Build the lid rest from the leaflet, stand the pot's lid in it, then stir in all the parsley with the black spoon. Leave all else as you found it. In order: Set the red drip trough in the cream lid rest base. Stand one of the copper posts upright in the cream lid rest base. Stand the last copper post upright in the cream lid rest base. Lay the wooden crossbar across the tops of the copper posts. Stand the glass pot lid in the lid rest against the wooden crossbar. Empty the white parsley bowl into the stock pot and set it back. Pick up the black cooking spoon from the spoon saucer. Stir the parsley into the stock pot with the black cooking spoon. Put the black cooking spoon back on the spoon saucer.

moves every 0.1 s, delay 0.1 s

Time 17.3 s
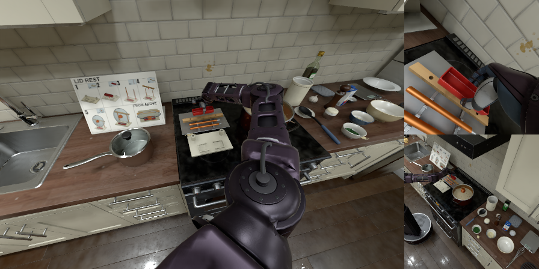C548 R505621405501600505478496597035t513515604i520563605m505563605r492534549l482535544e557555333

R510499439502499500500
R510499439501500500500r500501499
R510500440501500500500
R511500440501500499500
R510502443502499499500e522494482
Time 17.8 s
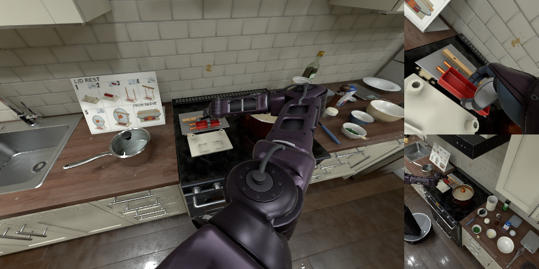C548 R510620379501600509477492597035t513515604i520563605m505563605r492535547l482535543e571551325

R509510451
R506517463500500500500
R503521477
R501519488
R500512495
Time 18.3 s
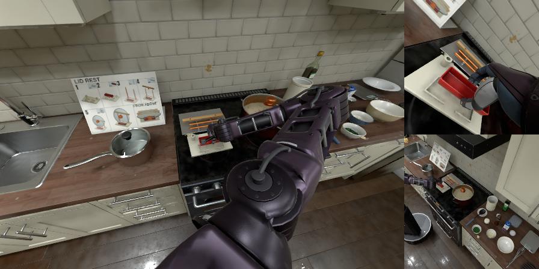C548 R513625358501599511477489597035t513515604i520563605m505563605r492535547l482535543e576550320

hold
R499500499
hold
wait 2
R498500500
R498500501
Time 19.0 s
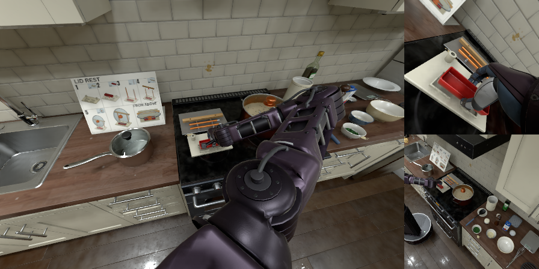C548 R514629357501599511477490597035t513515604i520563605m505563605r492535547l482535543e575550321

R498501502
hold
hold
hold
R500499498
R500500497500499502500
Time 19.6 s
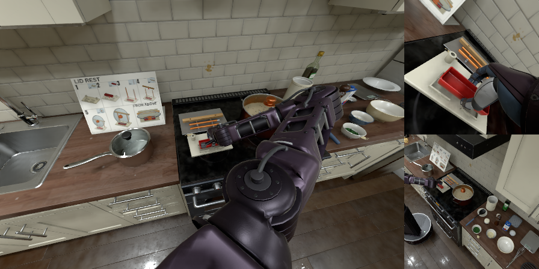C548 R513629357501599511477490597035t513515604i520563605m505563605r492535547l482535543e575551321

R501502497500498503500
R501504498
R500505499
R499504499
R498504499
